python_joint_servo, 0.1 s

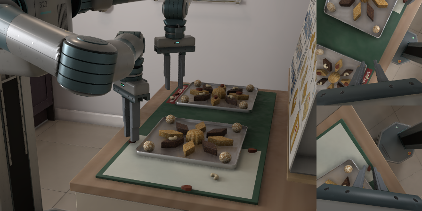R joints 82 30 -97 133 -103 86 54, 409 -94 33, 0 0 -100, -76 65 0, 26. L joints 98 48 -104 133 88 -81 27, 447 210 94, 0 0 -100, -84 -54 0, 34. Torso joints 661. Base. Camera 815 -1118 518, -29 90 -34, 95 31 0
right.servo_j([1.439, 0.532, -1.699, 2.323, -1.793, 1.504, 0.943])
right.gripper.move(0.026)
left.servo_j([1.707, 0.836, -1.811, 2.320, 1.538, -1.409, 0.475])
left.gripper.move(0.034)
torso.move(0.661)
base.move(0.000, 0.000, 0.000)

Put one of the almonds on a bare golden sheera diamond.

right.servo_j([1.423, 0.531, -1.710, 2.317, -1.815, 1.499, 0.940])
